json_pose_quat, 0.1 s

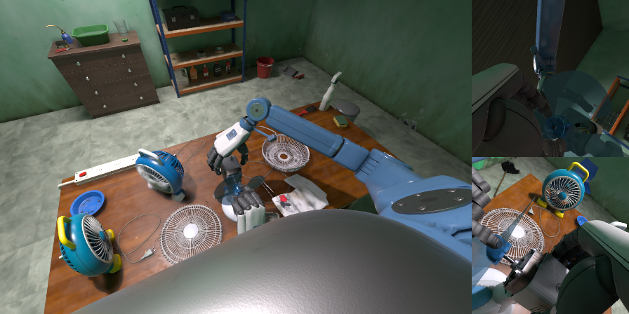R 595 -224 248, 0 1 -100, 1 100 1, 93, tips 21 9 177, 30 123 178, 5 124 178, -18 124 173, -39 126 155. L 467 -207 234, 99 4 -15, -15 44 -89, 21, tips 20 -37 177, 21 -95 178, 9 -64 89, -15 -61 79, -32 -59 72. Camera 126 -35 915, 58 -27 -77, -42 -91 0
{"right": {"position": [0.595, -0.224, 0.248], "rotation": [0.001, 0.006, 1.000, 0.003], "gripper": 0.093, "thumb": [0.021, 0.009, 0.177], "index": [0.030, 0.123, 0.178], "middle": [0.005, 0.124, 0.178], "ring": [-0.018, 0.124, 0.173], "little": [-0.039, 0.126, 0.155]}, "left": {"position": [0.467, -0.207, 0.234], "rotation": [0.562, -0.413, 0.635, -0.332], "gripper": 0.021, "thumb": [0.020, -0.037, 0.177], "index": [0.021, -0.095, 0.178], "middle": [0.009, -0.064, 0.089], "ring": [-0.015, -0.061, 0.079], "little": [-0.032, -0.059, 0.072]}}

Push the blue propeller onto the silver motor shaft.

{"right": {"thumb": [0.022, 0.010, 0.177]}, "left": {"position": [0.472, -0.207, 0.233], "rotation": [0.562, -0.414, 0.634, -0.332], "gripper": 0.006, "thumb": [0.021, -0.051, 0.174], "index": [0.023, -0.080, 0.175], "little": [-0.031, -0.059, 0.072]}}
